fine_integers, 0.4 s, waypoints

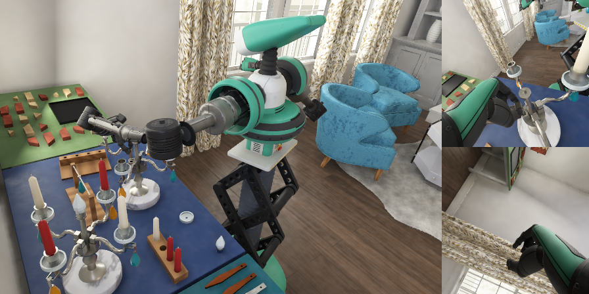R 399 -541 347, 54 -77 -33, 82 57 1, 15, tips 15 26 124, 15 68 126, 6 44 74, -10 40 66, -21 39 59. L 358 386 232, -26 -19 -95, -44 90 -5, 3, tips 15 -33 124, 16 -58 126, 7 -45 62, -10 -43 56, -22 -42 51. Base. Camera -453 1042 891, 44 -73 -52, -82 -57 9
39941,-54069,34652,9076,17340,-6362,1512,1524,2562,12416,1546,6785,12576,634,4362,7395,-984,4021,6586,-2105,3943,5937,35826,38621,23167,6245,-27616,1797,288,1489,-3331,12378,1639,-5759,12581,662,-4478,6241,-1028,-4278,5603,-2198,-4160,5079,0,0,0

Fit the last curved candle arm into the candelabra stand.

39937,-54075,34651,9077,17339,-6363,1511,1534,2569,12417,1536,6758,12570,612,4399,7335,-992,4027,6532,-2075,3940,5932,35665,38641,22232,6251,-27613,1776,0,1980,-6161,11163,2165,-2878,11170,658,-4482,6237,-1064,-4228,5595,-2156,-4161,5068,-3,10,1
